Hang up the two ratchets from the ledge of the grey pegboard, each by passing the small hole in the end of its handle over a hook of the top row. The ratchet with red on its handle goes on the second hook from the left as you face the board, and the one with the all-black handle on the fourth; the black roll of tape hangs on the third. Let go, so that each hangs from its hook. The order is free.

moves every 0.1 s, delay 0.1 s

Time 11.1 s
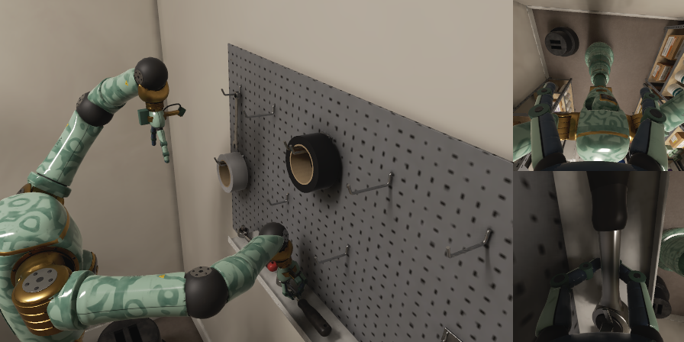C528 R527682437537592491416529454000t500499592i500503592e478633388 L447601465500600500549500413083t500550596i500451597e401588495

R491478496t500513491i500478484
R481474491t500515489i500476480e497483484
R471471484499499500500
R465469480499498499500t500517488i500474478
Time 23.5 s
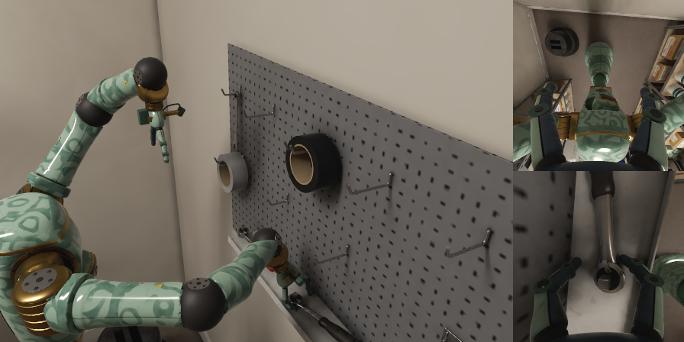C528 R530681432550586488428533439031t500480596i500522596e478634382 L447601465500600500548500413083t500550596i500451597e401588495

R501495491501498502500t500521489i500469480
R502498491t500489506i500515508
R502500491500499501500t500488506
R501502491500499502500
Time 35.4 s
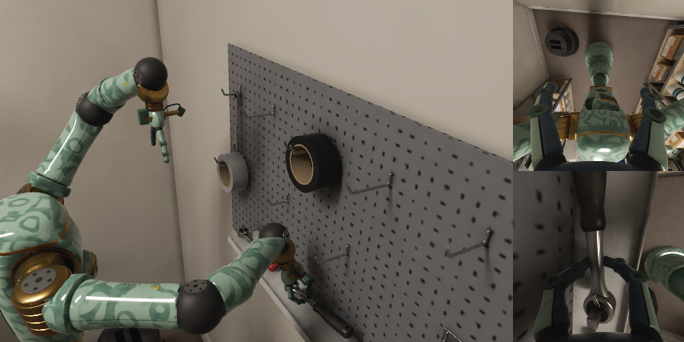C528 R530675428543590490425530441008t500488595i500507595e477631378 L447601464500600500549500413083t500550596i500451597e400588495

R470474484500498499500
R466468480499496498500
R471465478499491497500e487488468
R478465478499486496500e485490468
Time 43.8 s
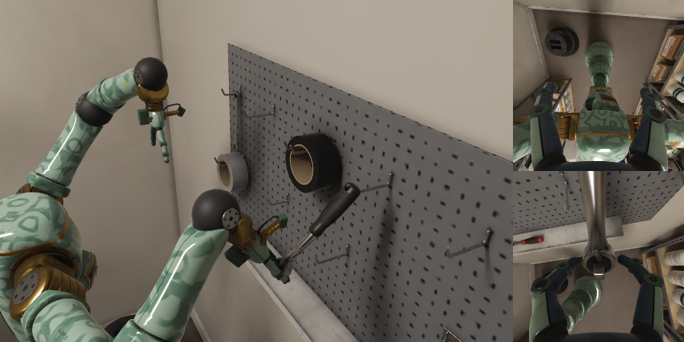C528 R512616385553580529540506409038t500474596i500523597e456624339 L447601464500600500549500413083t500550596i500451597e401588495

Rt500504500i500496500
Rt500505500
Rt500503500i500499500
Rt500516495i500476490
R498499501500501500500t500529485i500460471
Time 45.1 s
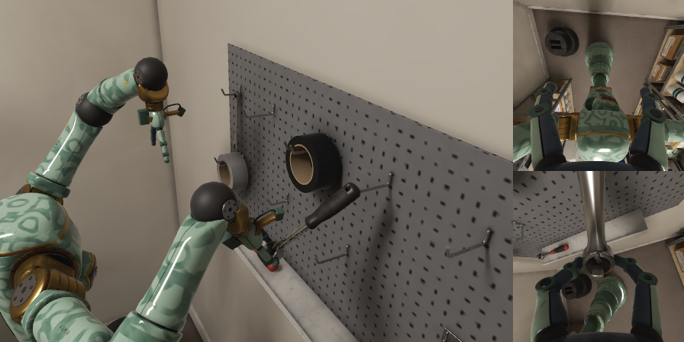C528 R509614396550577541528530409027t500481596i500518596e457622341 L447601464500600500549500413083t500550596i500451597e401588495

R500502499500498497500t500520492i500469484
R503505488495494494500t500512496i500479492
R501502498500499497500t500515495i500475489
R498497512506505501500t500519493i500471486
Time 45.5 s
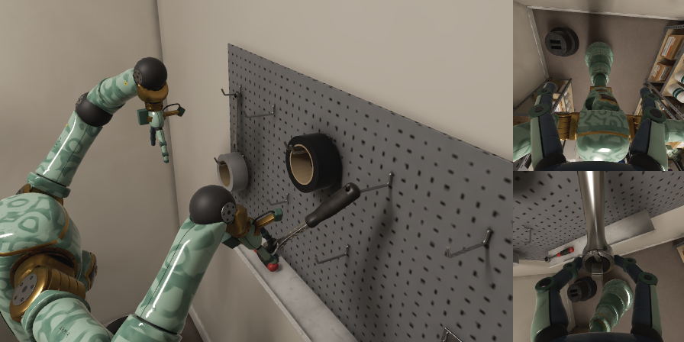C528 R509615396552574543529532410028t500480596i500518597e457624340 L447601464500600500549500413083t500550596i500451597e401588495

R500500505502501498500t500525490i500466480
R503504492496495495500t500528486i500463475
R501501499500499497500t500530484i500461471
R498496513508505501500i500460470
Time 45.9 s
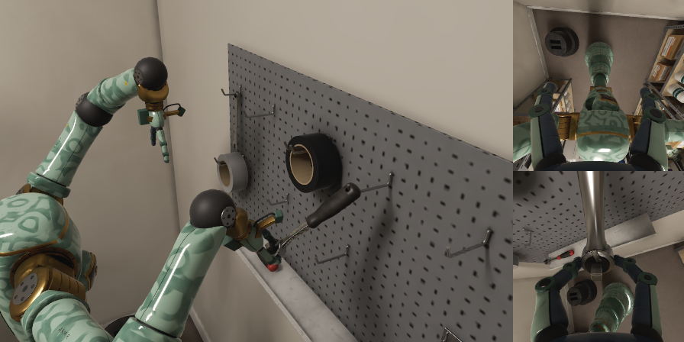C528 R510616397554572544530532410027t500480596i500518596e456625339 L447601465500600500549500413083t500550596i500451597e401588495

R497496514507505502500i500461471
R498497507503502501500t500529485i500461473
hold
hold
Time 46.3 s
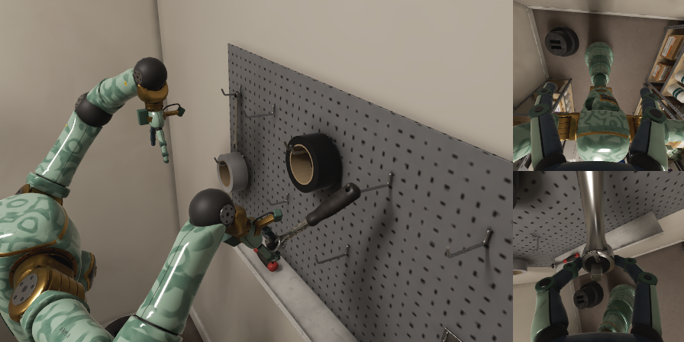C528 R510616400555570546524539411027t500480596i500518596e457624340 L447601464500600500548500413083t500550596i500451597e401588495

R502502492498493496500t500528486i500462474
R505506486497488493500
R502502498503495496500
R498497512508503500500
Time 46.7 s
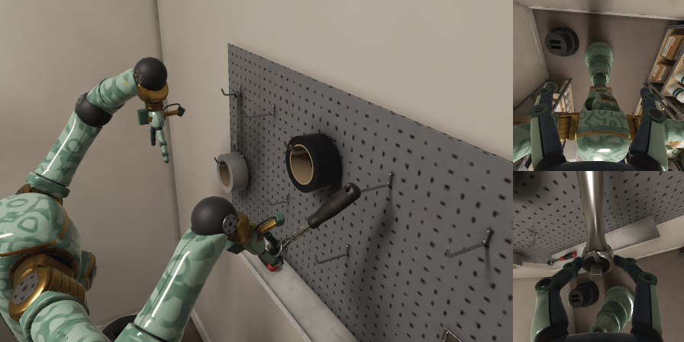C528 R511617397555568549534535413027t500480596i500518596e456626338 L447601465500600500549500413083t500550596i500451597e401588495

R501500505503500498500t500529484i500462473
R504504493496495495500
R502501500500498497500
R499497512507504501500t500531483i500461472
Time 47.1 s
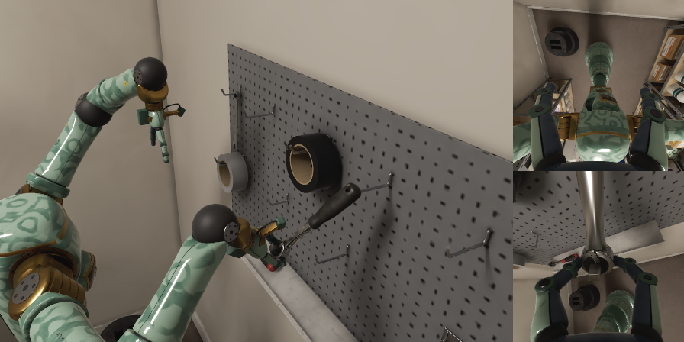C528 R512618398556565551536536414027t500479596i500517595e455627337 L447601464500600500548500413083t500550596i500451597e401588495

R501500505503500499500t500532481i500461470
R504505493496495495500i500460470
R501502500500499497500
R498498513507503501500
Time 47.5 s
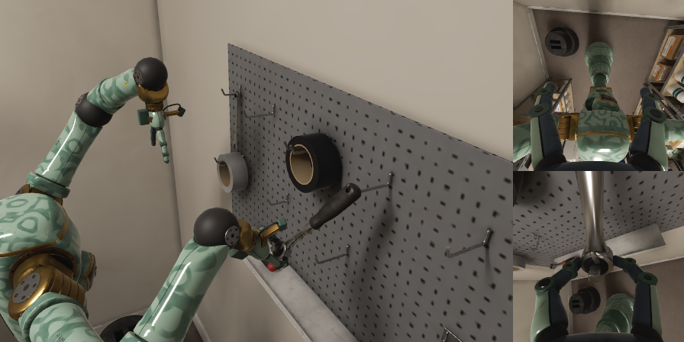C528 R513619398558563552537537415027t500479596i500517595e455628337 L447601464500600500548500413083t500550596i500451597e401588495

R500500505503500499500
R503504492496495495500
R500501499500499497500
R496496513508504501500
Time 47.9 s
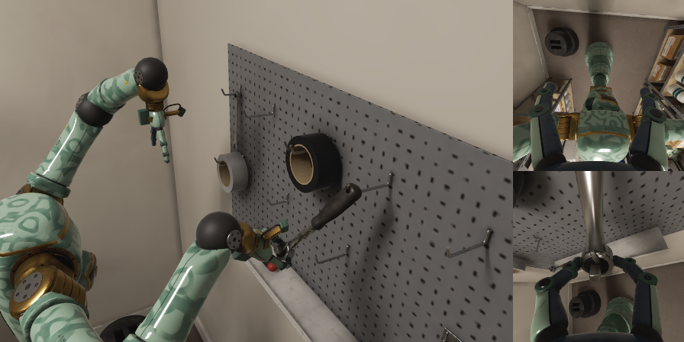C528 R515620399560560553538537415027t500479596i500517595e455629336 L447601465500600500549500413083t500550596i500451597e401588495

R495495514508504502500
hold
hold
hold
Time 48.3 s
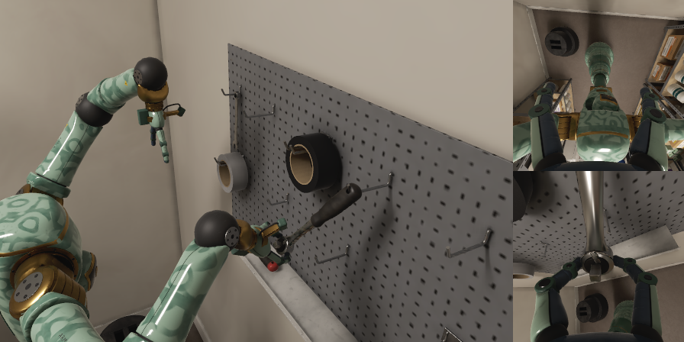C528 R514619403561557555533545417027t500480596i500517595e455628337 L447601464500600500548500413083t500550596i500451597e401588495

R498499500
hold
R501500499499499498500i500460471
R505503496498498494500
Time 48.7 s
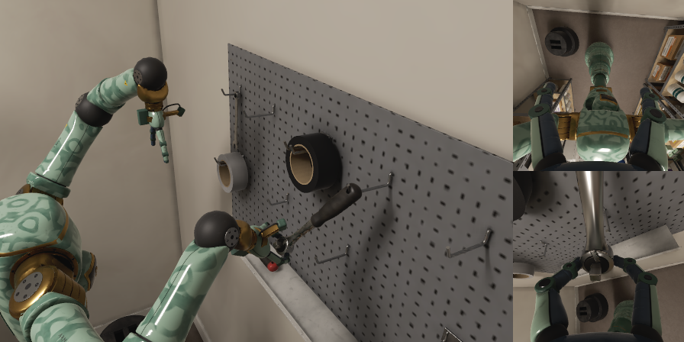C528 R514619403561557555533545417027t500480596i500517596e455629337 L447601464500600500549500413083t500550596i500451597e401588495

R509507493496496491500
R513509490494495487500t500530483
R517511489494496485500
R520511492496497483500t500528485i500460471
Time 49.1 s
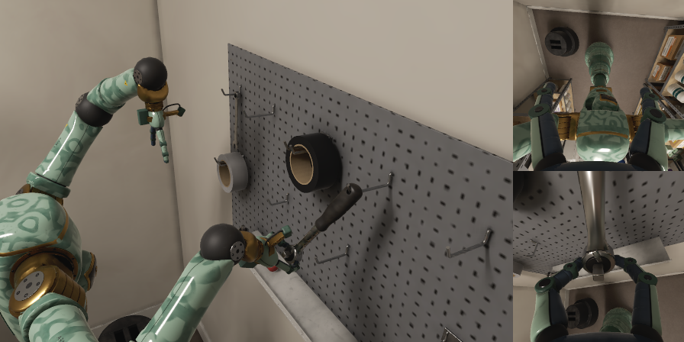C528 R519622400565552555543535417027t500481595i500519597e454631335 L447601464500600500549500413083t500550596i500451597e401588495

R522509495497497482500
R523508496497498482500
R522506497497499483500
R519504497497500485500
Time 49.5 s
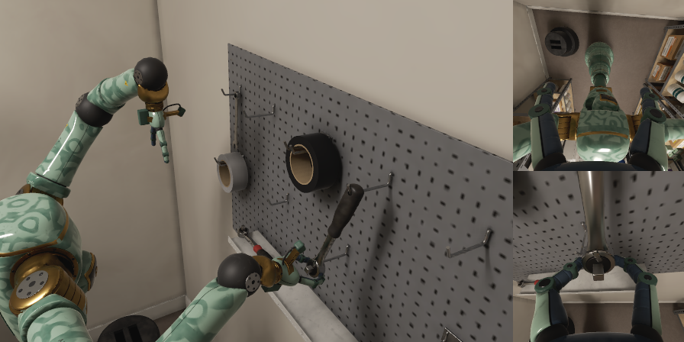C528 R529627397575537555553518417027t500481595i500519597e452633334 L447601464500600500548500413083t500550596i500451597e401588495

R516503498497500488500
R513502498497499491500t500528486i500461472
R510500499498499493500
R508499500498500495500
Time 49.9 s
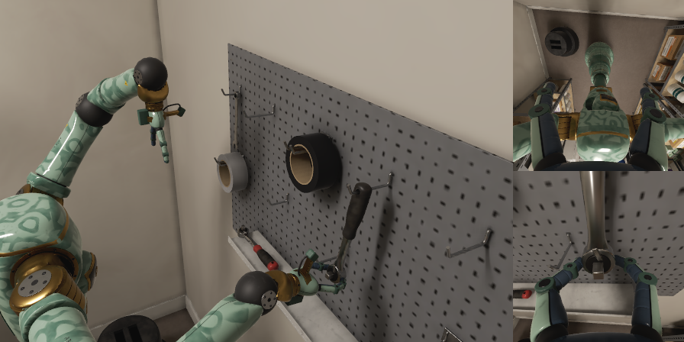C528 R538629396580525555556504417027t500481595i500519597e454634335 L447601464500600500548500413083t500550596i500451597e401588495

R505500500498500497500
R502500500
R500499501500500499500
hold
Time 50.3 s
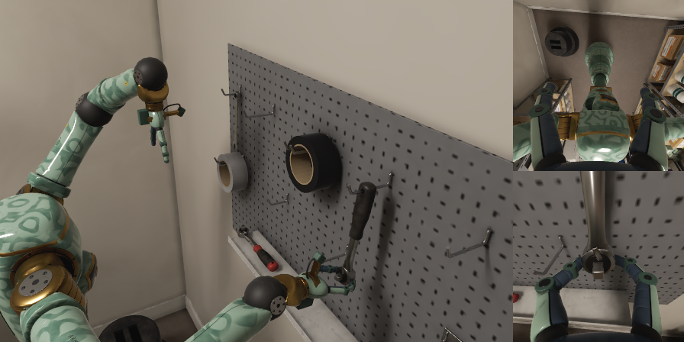C528 R541629395581522554556499417027t500481595i500519597e455634337 L447601464500600500548500413083t500550596i500451597e401588495

hold
hold
R498499501t500515495i500476490 L501506502501505500500t500491500i500512500e501500500
Rt500499500i500499500 L505512503501509499500t500488500e501500501
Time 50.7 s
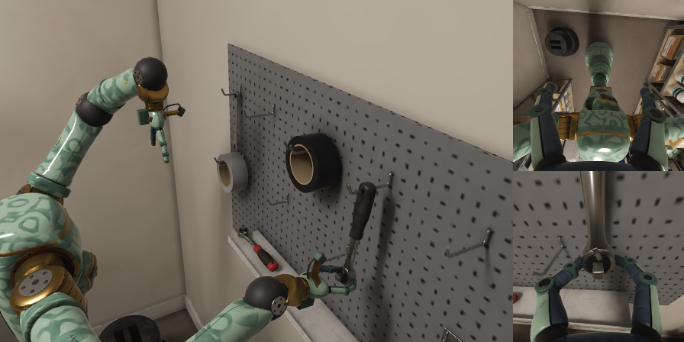C528 R541629396581521554556499417027t500481595i500519597e456634337 L447601464500600500548500412083t500549596i500451597e401588495

Rt500498500i500502500 L508517505502513498500t500489500i500511500e501502502
Rt500496500i500504500 L509521506503516498500t500491499i500510499e503504503
Rt500490500i500511499 L510523506503517499500t500493500i500511500e506507505
R497499500t500486500i500514499 L511523506503517499500t500494500i500511500e508510506
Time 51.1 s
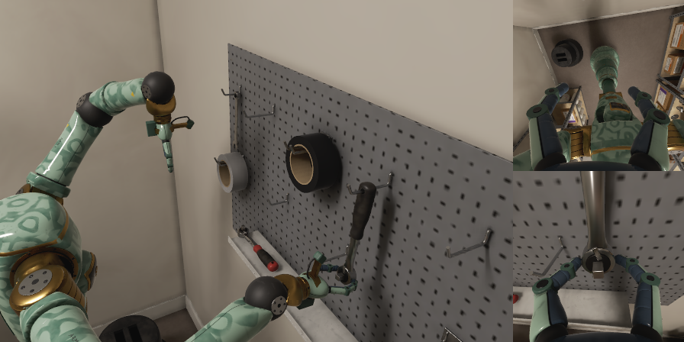C528 R541629396581521554556499417034t500477596i500522597e456634337 L451609466502600504528503404058t500535596i500466597e400589496

R493500498t500491501i500511500 L511523506503518498500t500495500i500512500
R488499495i500505500 L510523506503518498500t500494500i500512500
R482498492 L510523506503517499500t500493500i500505500
R476498489 L510523506502517499500t500493500i500505500
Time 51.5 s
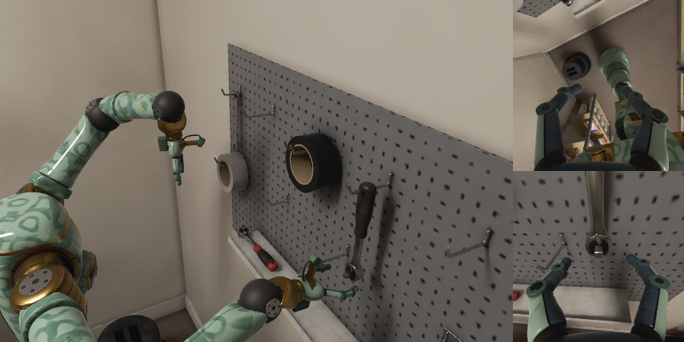C528 R538629394581521554556499417057t500466596i500533597e454634335 L457620469505600507502507400038t500528597i500479597e404593500

R470499486 L510523506502517498500t500491500i500503500
R466499484 L511522507503517498500t500495499i500510497
R469499485e476511487 L511523507503517498500t500482494i500528487e506508502
R475499488 L512523506503517498500t500494499i500508498e508512503
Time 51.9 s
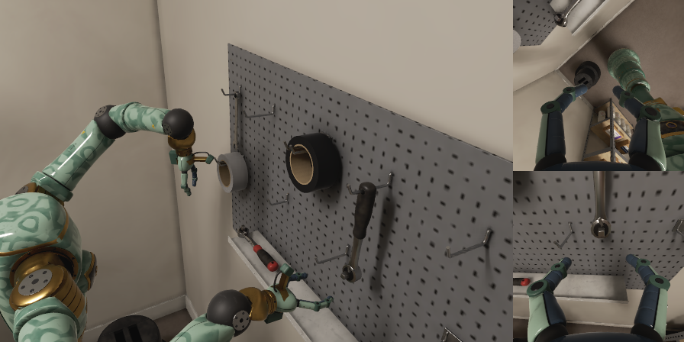C528 R526629387581521554556499417056t500466597i500533597e444637328 L463630472509599510477512403022t500519596i500486596e407599502

R485499494 L513524507503518499500t500500501i500493502
L513524508503518499500i500484506
L514525508503517498500
L515525508503517498500
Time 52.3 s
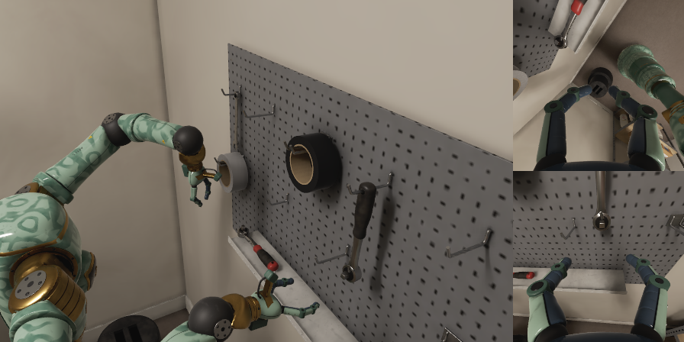C528 R522629385581521554556499417056t500466597i500533597e438640325 L469641475514598511452516414019t500516596i500486596e410605504

L516526509503517498500
L518527510503517499500
L521528512502517499500
L525530513502517498500
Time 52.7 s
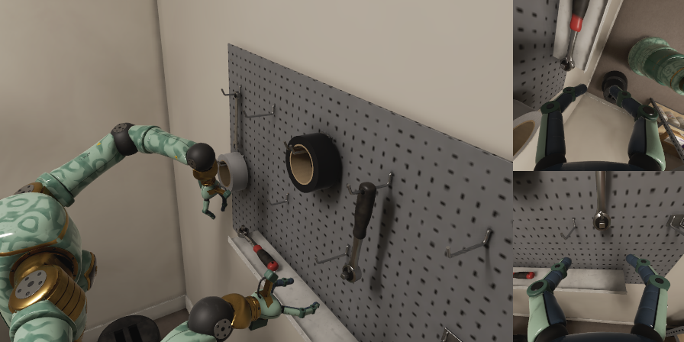C528 R521629385581521554556499417056t500466597i500533597e438640325 L478653479518598511432521430023t500517596i500483597e414612505

L528532515503516498500
L530531516503514498500
L526526514502512499500
L520520511502509499500
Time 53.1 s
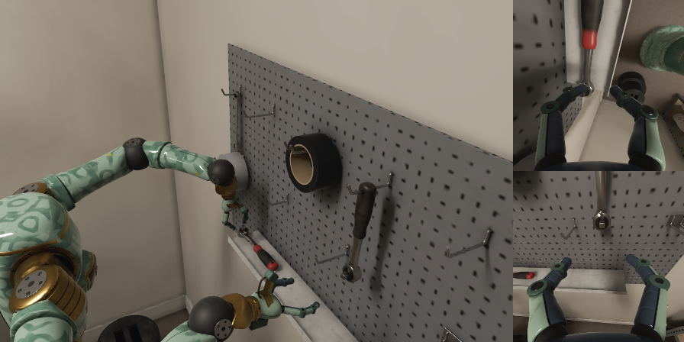C528 R522629385581521554556499417056t500466597i500533597e438640325 L491667485523597510418525448023t500517596i500483597e420622503

L510511507501505499500
hold
hold
hold
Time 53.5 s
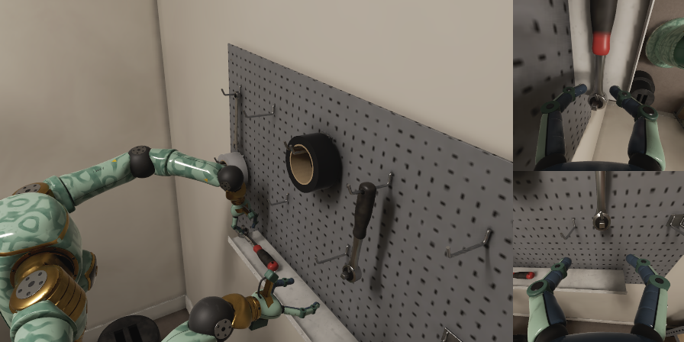C528 R522629385581521554556499417056t500466597i500533597e438640325 L495671488524597509415526453023t500517596i500483597e423627500

hold
hold
L497499500
R498499500 L496498500
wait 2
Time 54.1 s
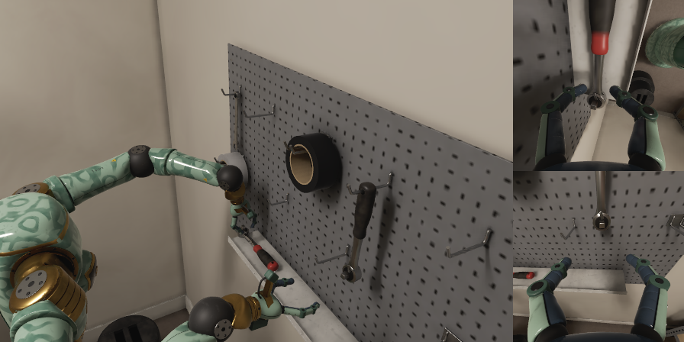C528 R522629385581521554556499417056t500466597i500533597e438640325 L495671488524597509415526453023t500517596i500483597e423626501

hold
L500505502
L501511503
L502515503
L503517503500500499500
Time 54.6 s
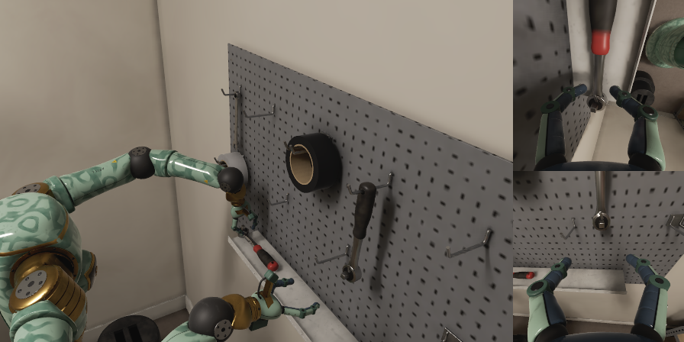C528 R522629384581521554556499417056t500466597i500533597e438640325 L495673488524597509415525453023t500517596i500483597e423628500

L502515503
L501512503
L500510502
L500508502
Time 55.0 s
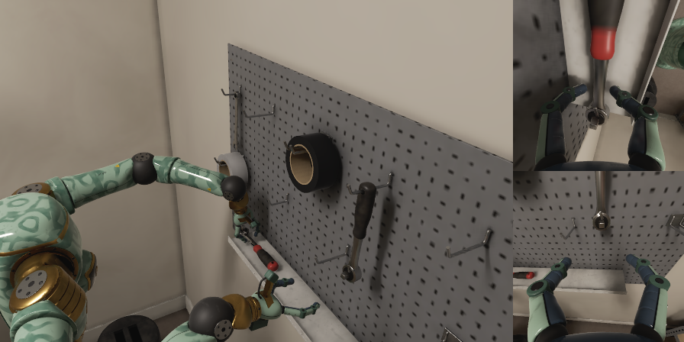C528 R522629384581521554556499417056t500466597i500533597e438640325 L497680489524597509416526453023t500517596i500483597e425632500

L500506501
L499505501
hold
R499499501
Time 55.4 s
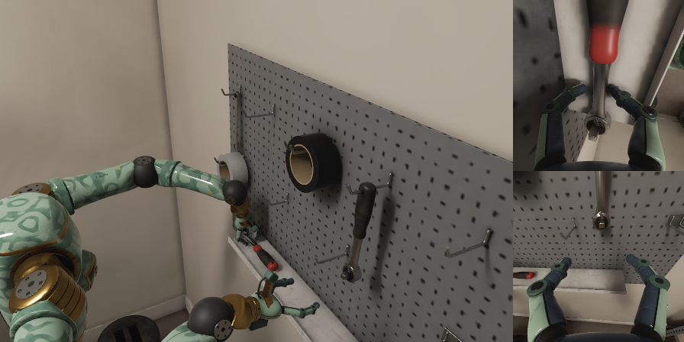C528 R521629384581521554556499417056t500466597i500533597e438640325 L498683490525596509416526453022t500516596i500483597e425633499

Lt500502501
hold
Lt500497501i500505500
hold
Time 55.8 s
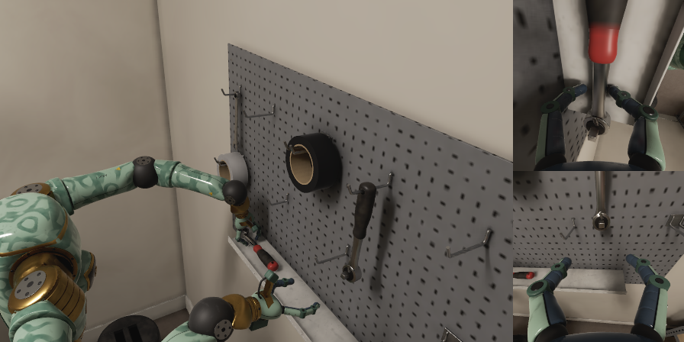C528 R522629384581521554556499417056t500466597i500533597e438640325 L498683490524597509416526453022t500516596i500483597e425634499

Lt500496501i500505500
L499501501t500501500i500505500
Li500505500
Li500505500
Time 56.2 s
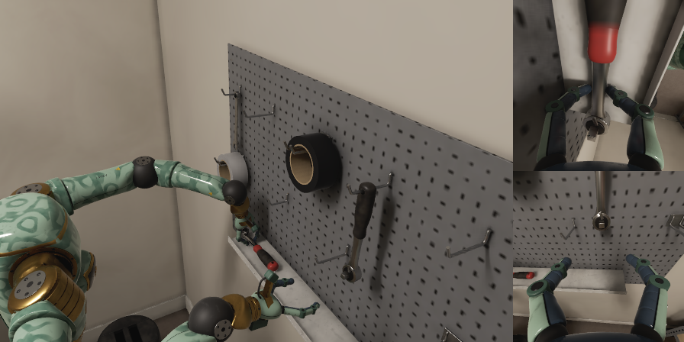C528 R522629384581521554556499417056t500466597i500533597e438640325 L497683490524597509416526453014t500513596i500488597e425634499

Li500502500
Lt500490497i500515493
Lt500480490i500528480
Lt500474484i500534470
hold
